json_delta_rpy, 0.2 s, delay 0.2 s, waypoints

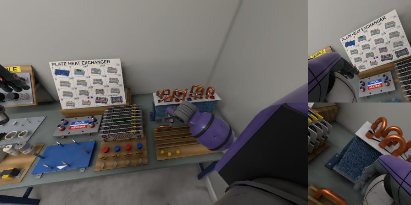R 390 -286 101, 0 0 -100, 94 -34 0, 25, tips 15 27 124, 24 67 125, 6 67 125, -10 40 66. L 408 167 444, 0 0 -100, -100 0 0, 96, tips 15 12 123, 21 -106 124, 4 -106 125, -13 -107 122. Base. Head -27 44. Camera 102 -37 609, 64 -33 -70, -46 -89 0

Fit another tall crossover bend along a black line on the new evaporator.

{"right": {"position": {"x": -1.8, "y": 0.9, "z": -18.0}, "rotation": {"roll": -0.1, "pitch": 0.1, "yaw": 0.0}, "thumb": {"thumb_x": 0.1, "thumb_y": -0.1, "thumb_z": 0.0}, "ring": {"ring_x": 0.0, "ring_y": 0.0, "ring_z": 0.1}}, "left": {"position": {"x": 0.6, "y": -0.1, "z": 0.0}, "rotation": {"roll": 0.1, "pitch": 0.1, "yaw": 0.0}}, "base": {"forward": -0.6, "left": 0.4, "turn_left": 0.0}, "head": {"pan": -0.3, "tilt": -0.1}}
